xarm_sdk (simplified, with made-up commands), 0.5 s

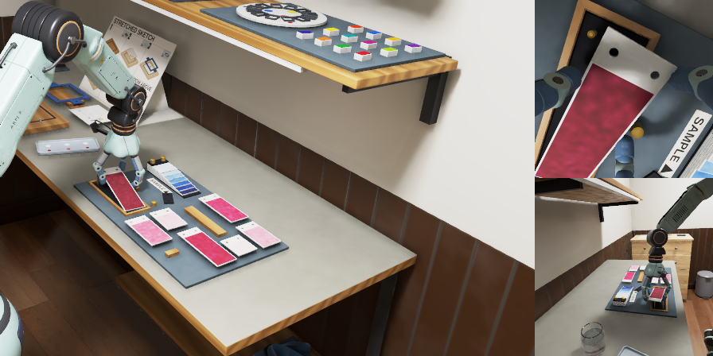R 421 335 45, 1 20 -98, 100 2 1, 76, tips 0 -45 147, 40 24 147, -40 24 147. Base. Camera -144 -1111 833, 53 72 -44, 83 -54 10
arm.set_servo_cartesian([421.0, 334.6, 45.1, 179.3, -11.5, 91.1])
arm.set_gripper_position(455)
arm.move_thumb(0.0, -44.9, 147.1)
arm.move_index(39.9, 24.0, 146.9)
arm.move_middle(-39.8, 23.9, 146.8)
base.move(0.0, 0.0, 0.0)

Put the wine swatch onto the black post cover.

arm.set_gripper_position(346)
arm.move_thumb(0.0, -33.3, 144.5)
arm.move_index(34.1, 15.6, 144.6)
arm.move_middle(-34.8, 16.5, 145.5)
base.move(-0.2, 0.0, 0.0)
